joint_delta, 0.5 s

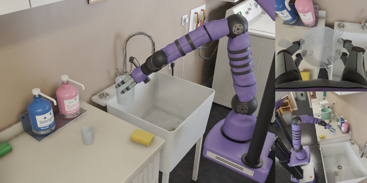R joints -11 10 23 114 -59 23 161, 576 235 1114, 71 12 -70, 16 -99 0, 88, tips 19 -52 147, 18 52 147, -18 52 147, -18 -51 147. Torso joints 530. Camera -198 1158 1793, 52 -68 -51, -80 -60 0

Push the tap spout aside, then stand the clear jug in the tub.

R471513353547386438619485t500518499i500473499m500472498r500527498
